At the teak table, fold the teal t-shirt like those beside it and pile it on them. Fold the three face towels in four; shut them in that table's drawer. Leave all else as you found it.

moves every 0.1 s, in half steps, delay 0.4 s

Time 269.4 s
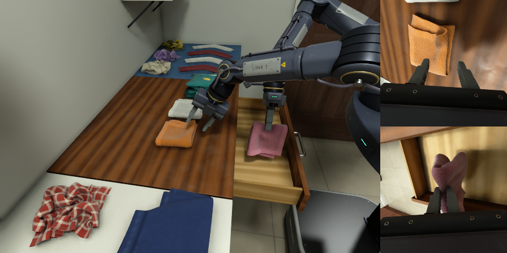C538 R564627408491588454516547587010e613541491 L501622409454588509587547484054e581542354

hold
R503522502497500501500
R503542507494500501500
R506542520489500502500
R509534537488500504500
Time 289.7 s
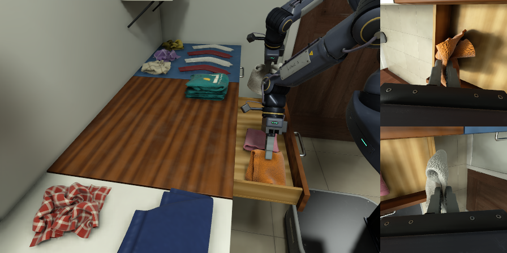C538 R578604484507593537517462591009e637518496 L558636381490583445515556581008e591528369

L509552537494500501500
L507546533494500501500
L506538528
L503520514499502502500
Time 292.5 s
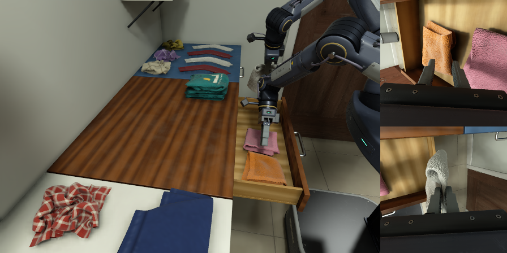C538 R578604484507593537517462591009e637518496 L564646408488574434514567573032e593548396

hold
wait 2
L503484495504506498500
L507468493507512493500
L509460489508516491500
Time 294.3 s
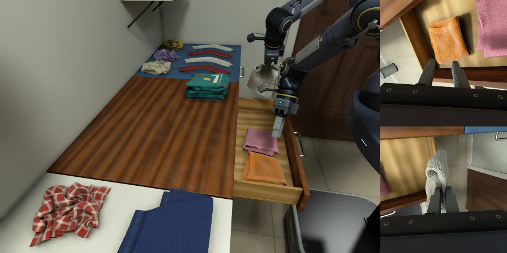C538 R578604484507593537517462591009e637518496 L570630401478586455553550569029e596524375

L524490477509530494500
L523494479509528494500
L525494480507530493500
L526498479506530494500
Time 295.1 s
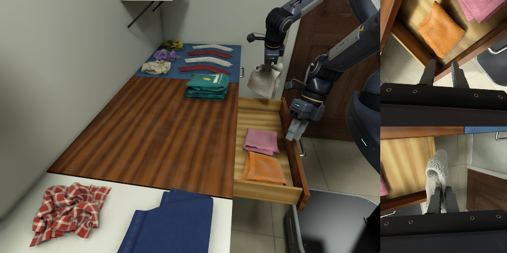C538 R578604484507593537517462591009e637518496 L580625392472594478584535542029e603511355

L522502481503528499500e508494469
L521502482503526499500
L521502482503526499500
L521504485503526499500
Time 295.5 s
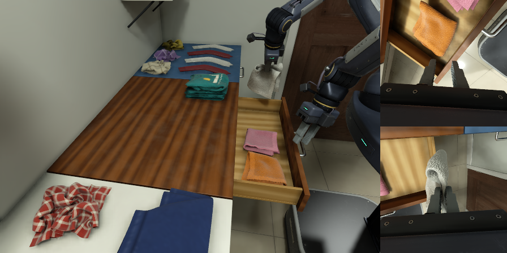C538 R578604484507593537517462591009e637518496 L585625388470594487592532523029e606508349

L520506487503526499500
L519506486503524499500
L517506485503522499500
L515506488501518498500
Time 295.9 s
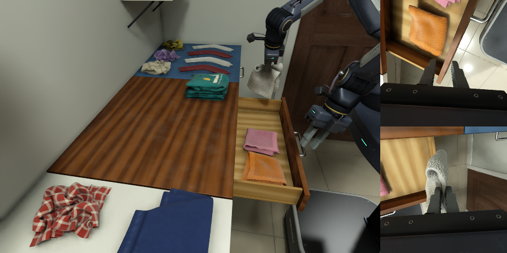C538 R578604484507593537517462591009e637518496 L590626385468595496595532504029e609507343

L514504490501516498500
L509502494501510498500
hold
hold
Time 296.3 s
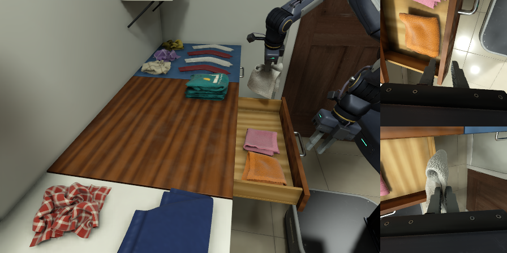C538 R578604484507593537517462591009e637518496 L593628382469595503594531488029e611506339

hold
hold
hold
L503500502
hold
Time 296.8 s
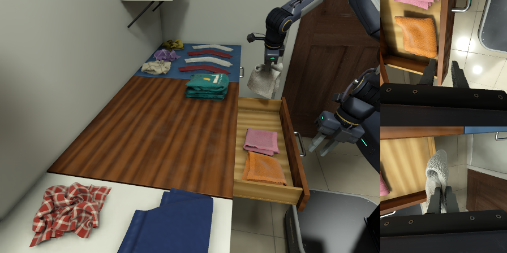C538 R578604484507593537517462591009e637518496 L594628381470595505594530482029e612505337

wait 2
R501522498503502499500
R502546497507502500500
R502560497510500499500e463532502
R500564496510500499500
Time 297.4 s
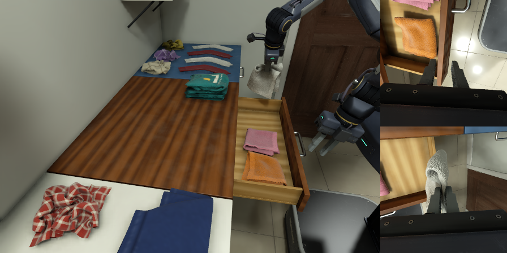C538 R578604484507593537517462591009e637518496 L595628381470595505594530482029e611506337

R500572496511502498500
R500576493513500499500
R498574484516500498500
R497572472518500497500e433558467
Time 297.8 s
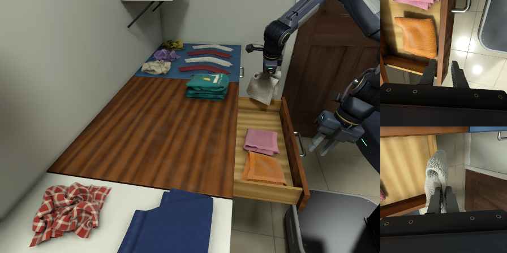C538 R578615484508590542517457589009e632522496 L595628381470595505594530482029e611506337

R494564453518500497500e431562456
R491556444516500498500
R490556441513500499500
R492558445510500499500
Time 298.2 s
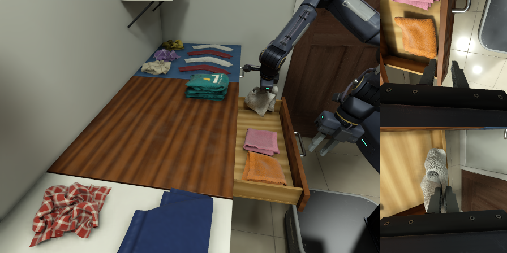C538 R577632481510585551516448584009e620532492 L595628381470595505594530482029e611506337

R493556452508500498500
R495554459506500499500
R497550465504500500500e475552465
R497542472
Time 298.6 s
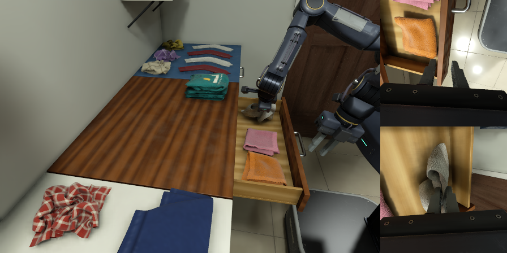C538 R575645469511579560515439578009e606545481 L595628381470595505594530482029e611506337

R498524484
hold
R501500498
hold
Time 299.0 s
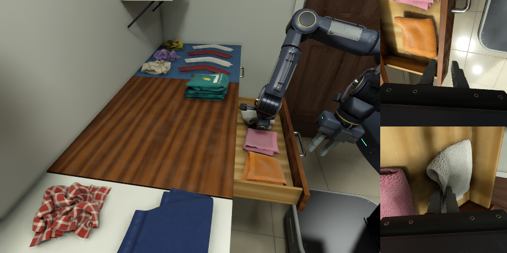C538 R574657461512577563515436575009e599556471 L595628381470595505594530482029e611506337

R501498498
R501486498
R504474498
R504466498497500501500
R505466496
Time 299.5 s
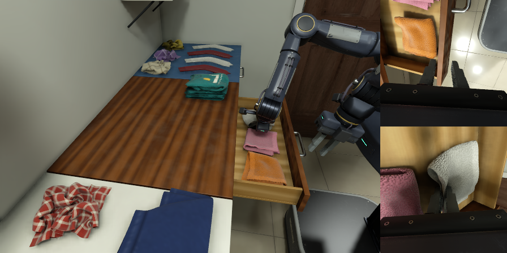C538 R573659459512576563515436575009e598559469 L595628381470595505594530482029e611506337

R505468496497500501500
R507474497497500501500
R506484499497500501500
hold
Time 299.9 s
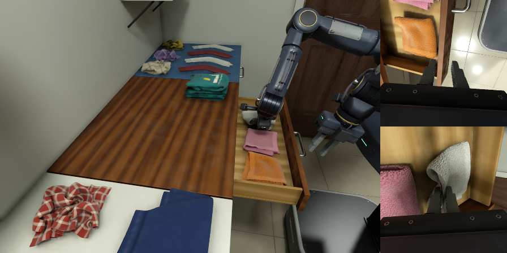C538 R573653459511578562515437576009e599555470 L595628381470595505594530482029e611506337

hold
hold
hold
R507478514e510488521
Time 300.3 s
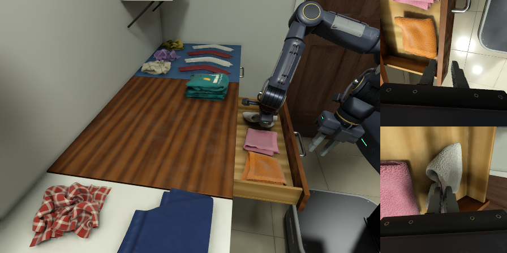C538 R574649458511579560515439578009e600551471 L595628381470595505594530482029e611506337

R514456530497500501500
R520442544
R524440548496500500500
R529440554494502501500
R531446556494502501500
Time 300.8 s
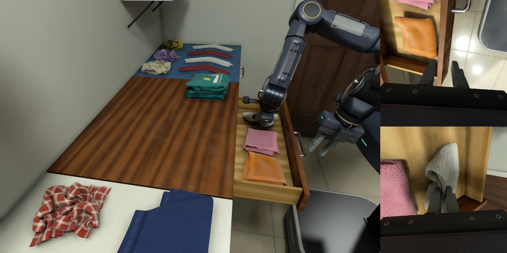C538 R575646460511579560515439578009e601550473 L595628381470595505594530482029e611506337

R530456553496500500500
R526466548497500501500e547470538
R516482527
hold
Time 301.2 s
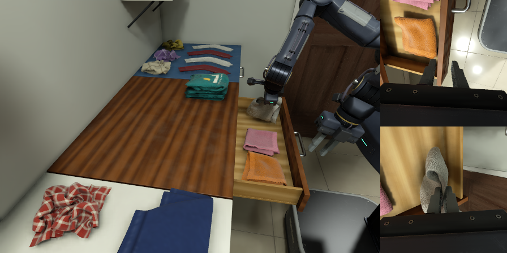C538 R580634471510582557516442580009e611537484 L595628381470595505594530482029e611506337

R501498498
hold
hold
hold
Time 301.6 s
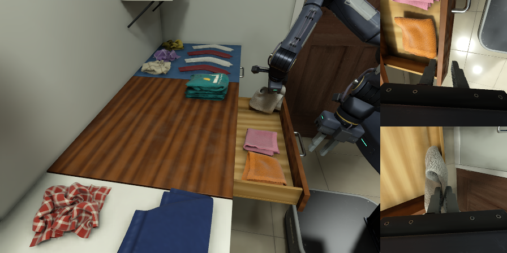C538 R585628479510583555516444581009e621530491 L595628381470595505594530482029e611506337

hold
hold
hold
hold
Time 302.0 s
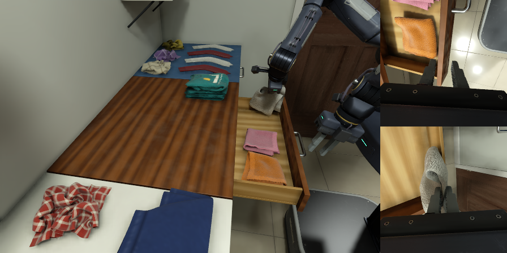C538 R585628479510583555516444581009e621530491 L595628381470595505594530482029e611506337

hold
hold
hold
hold
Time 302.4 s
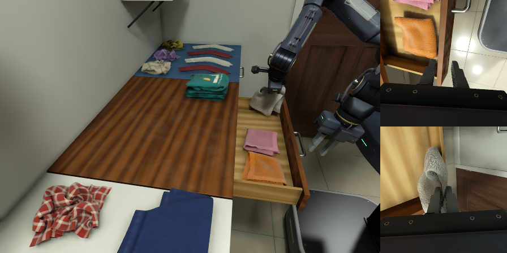C538 R585628479510583555516444581009e621530491 L595628381470595505594530482029e611506337

hold
hold
hold
hold
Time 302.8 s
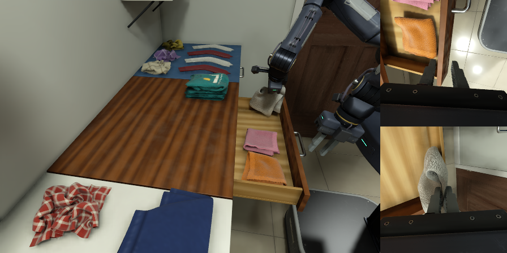C538 R585628479510583555516444581009e621530491 L595628381470595505594530482029e611506337

hold
hold
hold
hold
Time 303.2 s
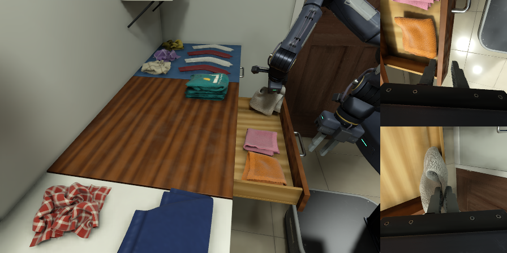C538 R585628479510583555516444581009e621530491 L595628381470595505594530482029e611506337

hold
hold
hold
hold
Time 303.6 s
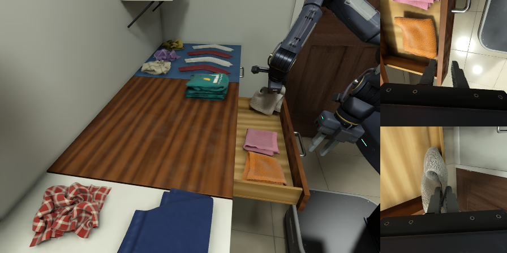C538 R585628479510583555516444581009e621530491 L595628381470595505594530482029e611506337

R505508510
R508518517
R506522516
R501520510
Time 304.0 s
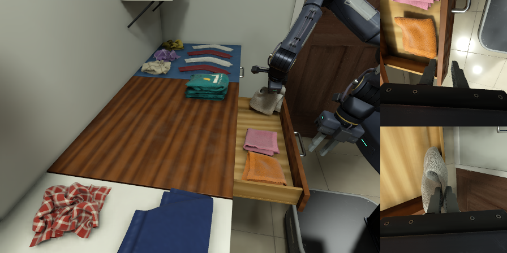C538 R585628479510583555516444581009e621530491 L595628381470595505594530482029e611506337

R488518507
R476514504
R468510501
R468510498503500499500
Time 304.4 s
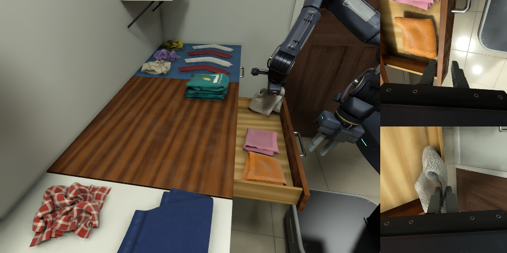C538 R585632482510583555515444581009e621531492 L595628381470595505594530482029e611506337

R465512492504500500500
R464514486504500500500
R467516474504500500500e466534476
R474520462504500500500
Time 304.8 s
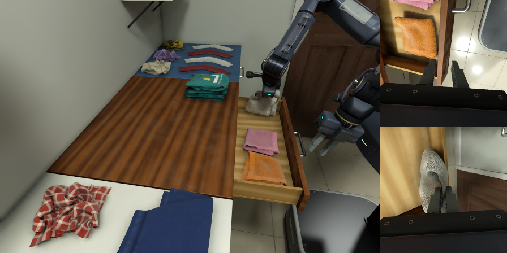C538 R580635483511583555516444581009e618535492 L595628381470595505594530482029e611506337

R481524452504498500500
R488528445506498499500
R492532438506500499500
R494536439504500500500
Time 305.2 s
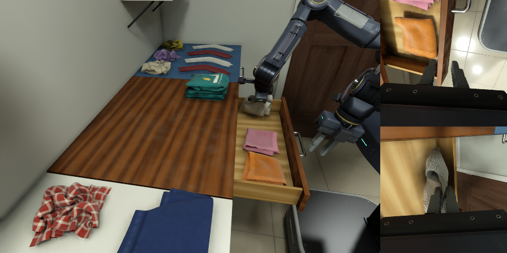C538 R572639479511581558515441579009e611541487 L595628381470595505594530482029e611506337

R495534449504500500500e472544458
R497534457504500500500
R498532473503500499500
R501530487
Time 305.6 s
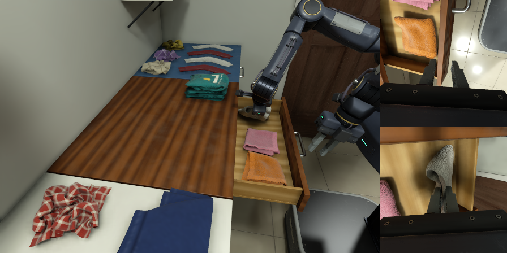C538 R569646466511578561514438577009e603548477 L595628381470595505594530482029e611506337

R504532498
R505530503
R504518505
R503506502
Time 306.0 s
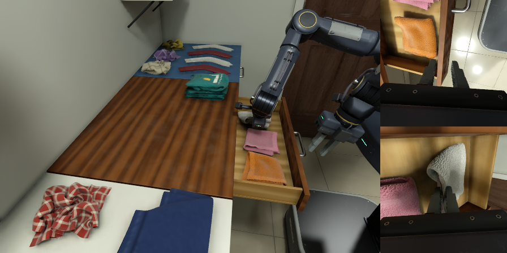C538 R568653459512577563514436575009e598556469 L595628381470595505594530482029e611506337

hold
hold
R502500504500500500511
R501500506500500500523
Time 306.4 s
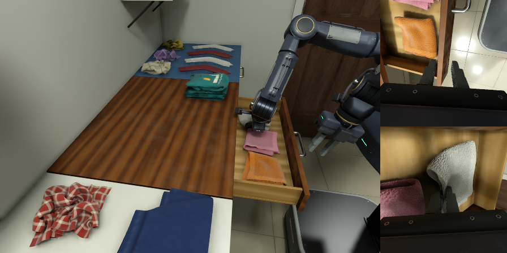C538 R569659459512577563514436575009e597560468 L595628381470595505594530482029e611506337

R503498507
R503496507
R502494501
R500490496
R499486487
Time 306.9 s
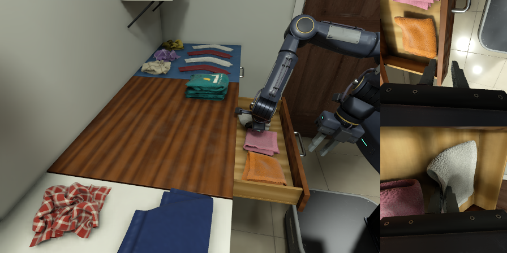C538 R569659459512577563514436576011e597561468 L595628381470595505594530482029e611506337

R497480482
R498474477
R497468475e499490490
R496456476e501484491
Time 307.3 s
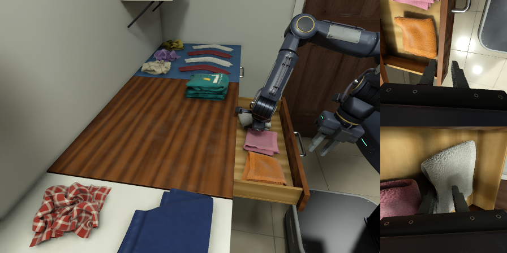C538 R569658460512577563514436576032e597560468 L595628381470595505594530482029e611506337

R496452481e504476493
R499466487
R502488497
hold
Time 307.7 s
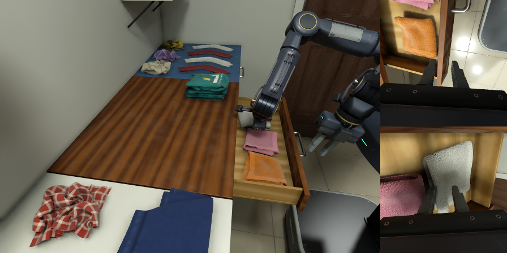C538 R568652455512577563514436575032e597557466 L595628381470595505594530482029e611505337

hold
hold
hold
R506478502494500501503
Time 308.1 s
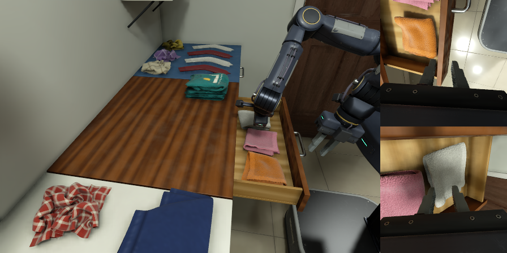C538 R567646452512577563514436576032e598553465 L595628381470595505594530482029e611506337

R511456505489500502507
R515444510483500504500
R518442512482500503513
R522442517481500504500e544450561
R527444525478500505505
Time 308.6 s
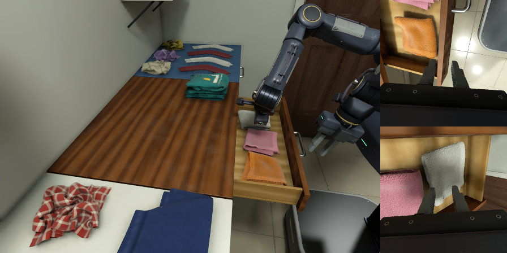C538 R568643452511578561514438577032e599552466 L595628381470595505594530482029e611506337

R536444533473502504500
R540444538473500504506
R541450540473500504500
R543454540471500505506
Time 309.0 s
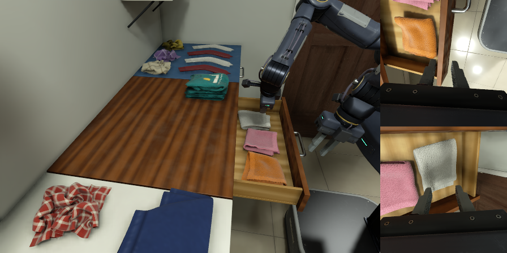C538 R572631455508587549516450585050e607540477 L595628381470595505594530482029e611505337

R543460537472500506500e595466559
R541464536473500504505
R539470532476500504500
R537472531476500504503
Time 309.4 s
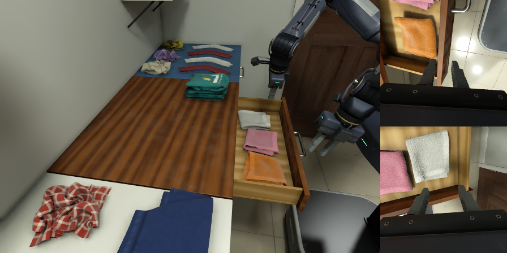C538 R582618465505596527518472594062e629525497 L595628381470595505594530482029e611506337

R535478527479500503500
R529484521483502504500
R517490511492502502500
hold
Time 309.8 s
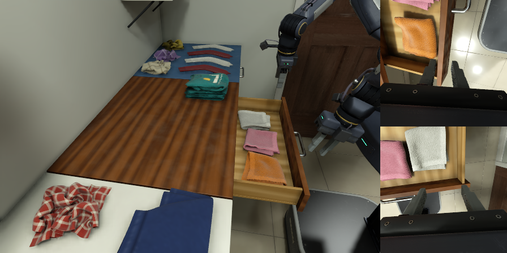C538 R589612472501599510518490598070e645520504 L595628381470595505594530482029e611506337

hold
hold
hold
L511506516501500503500
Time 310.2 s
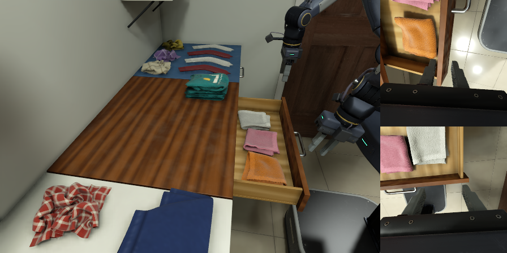C538 R594609476499600500519500598070e658516506 L595628381470595505594530482029e611506337

L519514536502500504500
R502500501 L524518548501500506500
L526522552
L527526558500500504500
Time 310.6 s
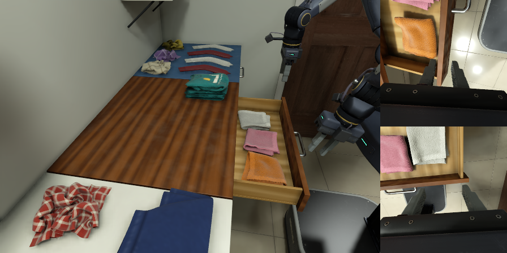C538 R594609475499600500519500598070e658516506 L595628382470595505594531482029e611506337

L525528561501500506500
L528530571
L529532576502500504500
L528532578501500506500
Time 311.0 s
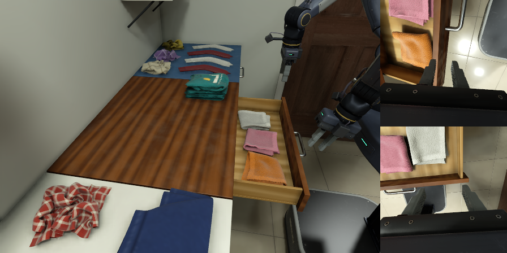C538 R594609476499600501519500598070e658516506 L600633393467594506593533482029e603511349

L526534574501500506500
L520538558501500506500
L511542538501502506500
L497550519503502507500
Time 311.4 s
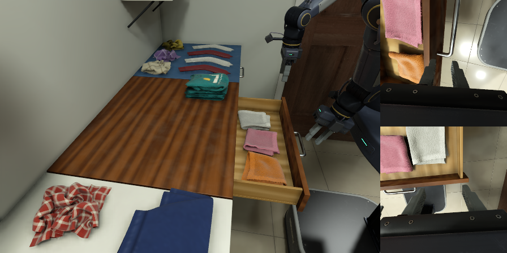C538 R594609476499600501519500598070e658516506 L606640409464593506591537483029e597520370

L483554508503500507500
L477552502503500507500
L477542502501500506500
L488524500501500503500
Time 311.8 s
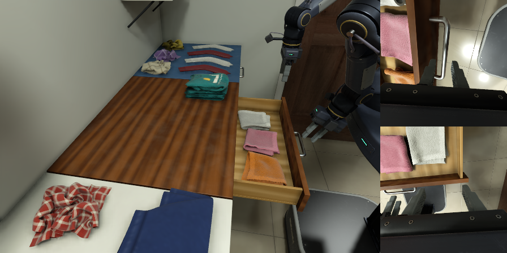C538 R594609476499600500519500598070e658516506 L609649421460591507590541482029e597531387

hold
hold
L501498498502500501471
hold
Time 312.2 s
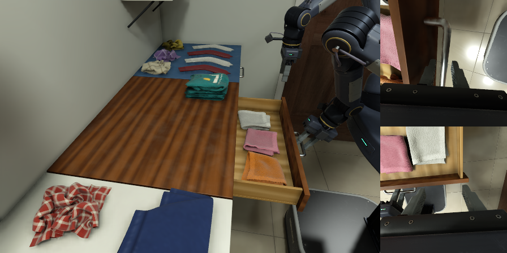C538 R594609476499600500519500598070e658516506 L604660422456589508588545483029e595542393

L501500498500500500500
hold
hold
hold
